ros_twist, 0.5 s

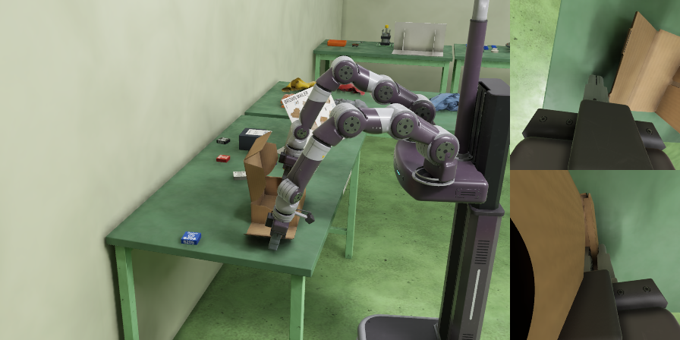R 548 -147 63, 24 -1 -97, -4 -100 0, 13. L 558 279 22, 24 -17 -96, -4 -98 17, 0. Base. Camera 441 1928 965, 10 -92 -38, -99 -11 0

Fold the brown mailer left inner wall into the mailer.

right_twist: {linear: {x: 0.000, y: 0.000, z: 0.000}, angular: {x: 0.00, y: 0.00, z: 0.00}}
right_gripper: {position: 0.009}
left_twist: {linear: {x: 0.028, y: -0.124, z: 0.115}, angular: {x: 0.05, y: -0.01, z: -0.08}}
left_gripper: {position: 0.005}
cmd_vel: {linear: {x: 0.000, y: 0.000}, angular: {z: 0.000}}
